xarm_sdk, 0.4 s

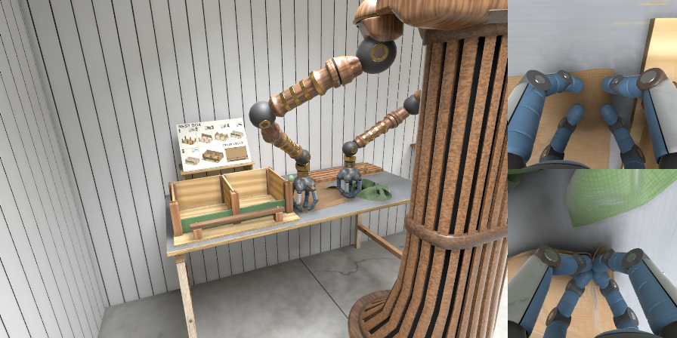R 519 13 16, 0 0 -100, -70 72 0, 2, tips 0 -12 173, 11 0 172, 1 9 172, -9 -2 171. L 496 314 17, 0 0 -100, -69 72 0, 43, tips 0 31 177, 30 0 177, 0 -31 177, -31 0 176. Base. Camera -762 952 683, 92 -27 -30, -30 -95 -7
right.set_servo_cartesian([519.2, 13.1, 16.2, -180.0, 0.0, -135.9])
right.set_gripper_position(7)
right.move_thumb(0.0, -12.0, 173.3)
right.move_index(10.6, 0.5, 172.2)
right.move_middle(0.8, 9.3, 171.7)
right.move_ring(-8.9, -1.5, 171.3)
left.set_servo_cartesian([496.3, 314.1, 17.0, 179.8, 0.0, -136.0])
left.set_gripper_position(187)
left.move_thumb(0.0, 31.4, 176.9)
left.move_index(30.1, -0.4, 176.6)
left.move_middle(0.0, -31.3, 176.6)
left.move_ring(-30.6, 0.0, 176.5)
base.move(0.0, 0.0, 0.0)

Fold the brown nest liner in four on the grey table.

right.set_servo_cartesian([519.6, 13.3, 15.8, -180.0, 0.0, -135.9])
right.set_gripper_position(0)
right.move_thumb(0.0, 6.4, 160.0)
right.move_index(-16.6, 0.0, 150.7)
right.move_middle(-0.1, -17.7, 150.2)
right.move_ring(17.0, 0.4, 151.0)
left.set_servo_cartesian([496.7, 313.9, 13.4, 180.0, 0.0, -136.0])
left.set_gripper_position(176)
left.move_thumb(0.0, 32.2, 178.9)
left.move_index(30.6, -0.1, 178.6)
left.move_middle(-0.2, -31.8, 178.7)
left.move_ring(-31.3, -0.2, 178.7)
base.move(0.0, -0.1, 0.0)
